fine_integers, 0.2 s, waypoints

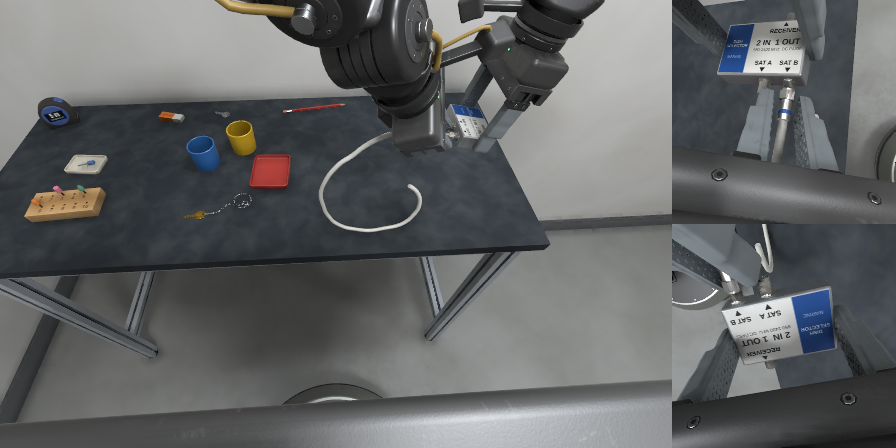R 490 -228 1044, 0 21 -98, 100 -1 0, 74. L 465 -172 1051, 32 -57 -76, -89 9 -44, 18. Camera 121 -4 1343, 57 -3 -82, -6 -100 0
49009,-22761,104441,-21129,-20994,-2271,7414,46478,-17187,105106,17619,-22405,10405,1842

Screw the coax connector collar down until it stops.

49040,-22765,104461,-21115,-20978,-2276,6457,46462,-17096,105077,18927,-18331,4817,1842
